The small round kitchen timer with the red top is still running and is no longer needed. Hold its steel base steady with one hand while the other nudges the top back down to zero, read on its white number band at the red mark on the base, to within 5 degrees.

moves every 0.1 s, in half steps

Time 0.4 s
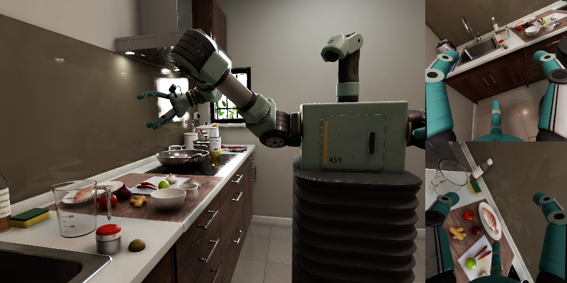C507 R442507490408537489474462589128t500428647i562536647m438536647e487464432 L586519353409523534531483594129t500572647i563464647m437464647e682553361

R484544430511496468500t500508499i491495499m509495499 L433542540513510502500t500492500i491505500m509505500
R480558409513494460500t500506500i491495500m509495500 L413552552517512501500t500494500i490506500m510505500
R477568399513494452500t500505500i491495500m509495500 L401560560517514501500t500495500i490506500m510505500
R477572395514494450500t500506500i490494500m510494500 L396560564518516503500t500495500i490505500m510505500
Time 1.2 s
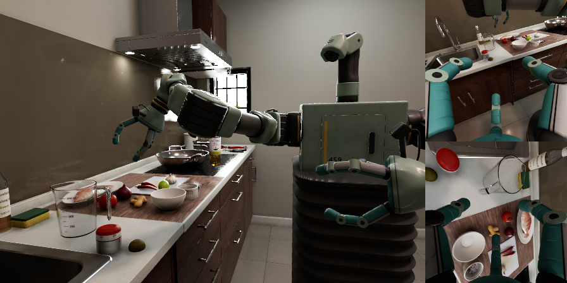C507 R434533454445583494448471580087t500445647i543525647m457525647e494504399 L551540373417511555548464580090t500555647i545474647m455474647e655571366

R477576395510490450500t500508500i498499500m502499500 L396560564516516500500t500503500i499501500m501501500
R477576395510490450500t500501500i493496499m507496499 L397558566516516500500t500495499i488507498m512507498
R475578396508490451500t500511499i481489496m519489496 L396556567516516500500t500499500i499501500m501501500
R475578401508490451500t500504499i495497499m505497499 L398552568516516500500t500496500
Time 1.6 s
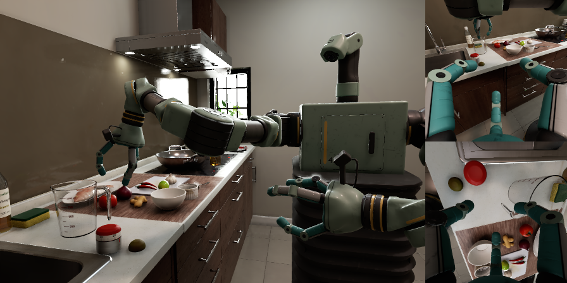C507 R430548435474597497436485575065t500453646i533519645m467519645e497513396 L532550385424505564556456570079t500552647i539478646m461478646e638577372

R477574407507490454500t500502500i505503501m495503501 L403548568515516498500t500497500i500500501m500500501
R483562421504490460500 L421536559513514499500i502499500m498499500
R488546442503492470500 L443522548509510499500
R496528465501496483500t500499500 L467510531504506500500
